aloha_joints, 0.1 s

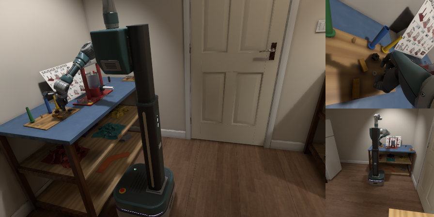R joints 79 13 -120 85 44 -74 123, 562 -6 794, -1 0 -100, 87 -50 0, 15, tips 17 26 107, 17 68 108, 6 44 74, -10 40 66, -21 39 60. Torso joints 737. Base. Camera -514 967 1349, 29 -86 -43, -96 -29 -7
[1.386, 0.222, -2.095, 1.491, 0.772, -1.298, 2.154, 0.15, 0.017, 0.026, 0.107, 0.017, 0.068, 0.108, 0.006, 0.044, 0.074, -0.010, 0.040, 0.066, -0.021, 0.039, 0.060, 0.737, 0.000, 0.000, 0.000]

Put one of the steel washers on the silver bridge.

[1.381, 0.221, -2.096, 1.485, 0.768, -1.294, 2.154, 0.15, 0.017, 0.026, 0.106, 0.017, 0.068, 0.107, 0.006, 0.044, 0.075, -0.009, 0.040, 0.066, -0.021, 0.039, 0.060, 0.737, 0.000, 0.000, 0.000]
